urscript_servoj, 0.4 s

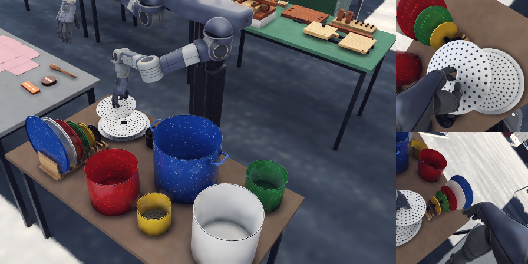R joints 88 98 -65 91 112 -89 -26, 404 -402 521, -12 -8 -99, 81 57 -14, 96, tips 15 -12 123, 21 106 124, 4 106 125, -13 107 122, -28 104 102. L joints -30 76 -101 66 74 -80 100, 275 -200 206, -50 7 -87, -87 -5 49, 33, tips 23 -76 100, 24 -133 107, 5 -114 125, -10 -38 59, -21 -37 54. Torso joints 670. Base. Camera 1236 1151 1345, -58 -51 -64, -69 72 5
servoj([1.5342, 1.7025, -1.1305, 1.5868, 1.9498, -1.5536, -0.4474]) # right
rq_move(0) # right
set_thumb([0.015, -0.012, 0.123]) # right
set_index([0.021, 0.106, 0.124]) # right
set_middle([0.004, 0.106, 0.125]) # right
set_ring([-0.013, 0.107, 0.122]) # right
set_little([-0.028, 0.104, 0.102]) # right
servoj([-0.5256, 1.3236, -1.7622, 1.1562, 1.3002, -1.4041, 1.7509]) # left
rq_move(168) # left
set_thumb([0.023, -0.076, 0.100]) # left
set_index([0.024, -0.133, 0.107]) # left
set_middle([0.005, -0.114, 0.125]) # left
set_ring([-0.010, -0.038, 0.059]) # left
set_little([-0.021, -0.037, 0.054]) # left
set_torso([0.670])
set_base([0.000, 0.000, 0.0000])

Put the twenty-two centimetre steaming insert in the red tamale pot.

servoj([1.5496, 1.6953, -1.1266, 1.5848, 1.9530, -1.5593, -0.4621]) # right
servoj([-0.5437, 1.3246, -1.7607, 1.1457, 1.3000, -1.4091, 1.7575]) # left
rq_move(171) # left
set_index([0.034, -0.143, 0.097]) # left
set_middle([-0.002, -0.101, 0.127]) # left
set_little([-0.020, -0.038, 0.054]) # left
set_base([0.066, 0.061, -0.1125])
